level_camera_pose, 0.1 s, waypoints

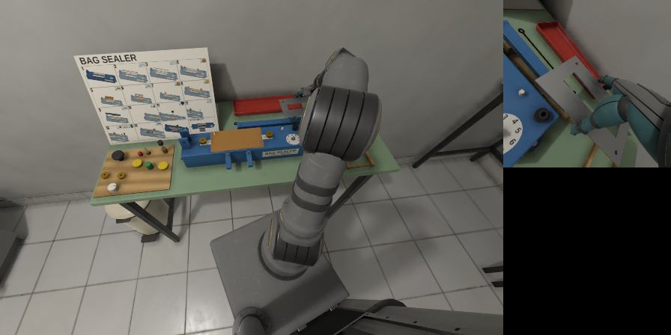R 193 473 545, 3 99 -15, -22 16 96, 81, tips 10 18 107, 22 118 84, 2 115 89. Base. Head -25 57. Camera 1374, 0 84 54, 100 0 0
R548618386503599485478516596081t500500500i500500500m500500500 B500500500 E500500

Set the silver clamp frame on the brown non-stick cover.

R522618374503599485479516596071t500507500i500501501m500495503
